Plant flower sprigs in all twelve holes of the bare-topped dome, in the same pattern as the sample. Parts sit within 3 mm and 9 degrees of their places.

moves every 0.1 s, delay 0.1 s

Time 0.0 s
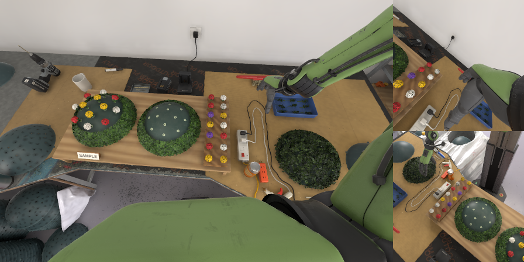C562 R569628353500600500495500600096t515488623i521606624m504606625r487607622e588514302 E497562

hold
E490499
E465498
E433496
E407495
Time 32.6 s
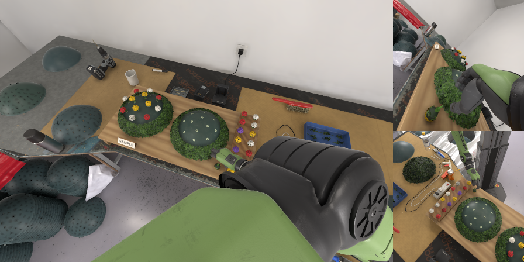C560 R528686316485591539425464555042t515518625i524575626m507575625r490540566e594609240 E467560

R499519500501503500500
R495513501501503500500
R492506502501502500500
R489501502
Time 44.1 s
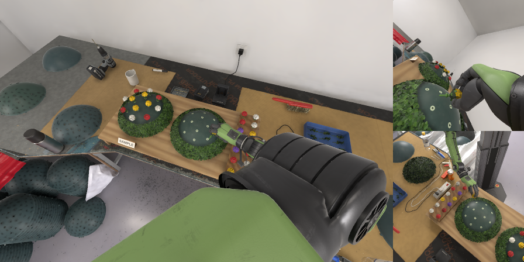C560 R523670345461575554430438535022t515529624i524565626m507566625r490540563e595610262 E467560

R498497517517498494500
R498498516517499494500
R497499515517499493500
R497500514517500493500
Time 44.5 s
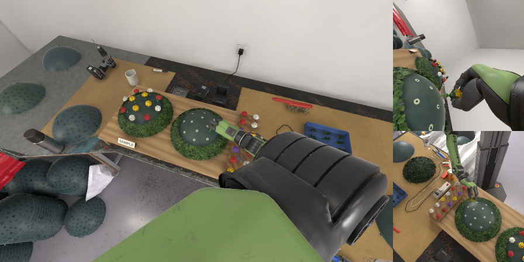C560 R523668353465563570423438517022t515529624i524565626m507566625r490540563e591613265 E467560

R497503513516501493500
R497506511516502493500
R495509508515503493500
R494512504513504494500
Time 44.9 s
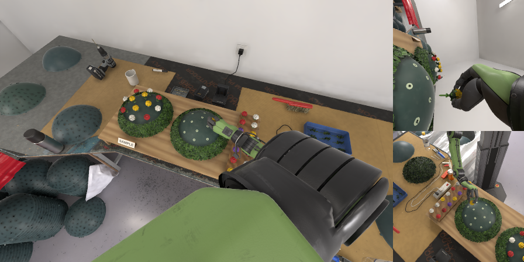C560 R522668358471549582418443505022t515529624i524565626m507566625r490540563e585619265 E467560

R494512502508504496500
R496511501503503499500
R498506500500502500500
hold
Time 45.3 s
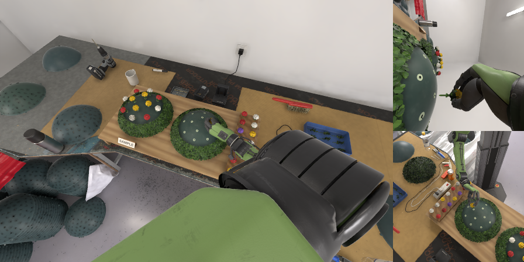C560 R521673360479537590414449501022t515529624i524565626m507566625r490540563e577624264 E467560

R500500500
hold
hold
R499501500
R499502500499501501500
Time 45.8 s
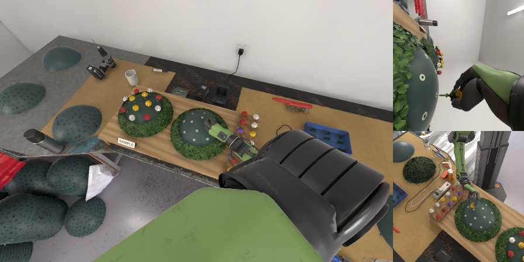C560 R520674360480538590414449502022t515529624i524565626m507566625r490540563e577624264 E467560

R499503500
R499503500
R499503500
R499503500500501500500
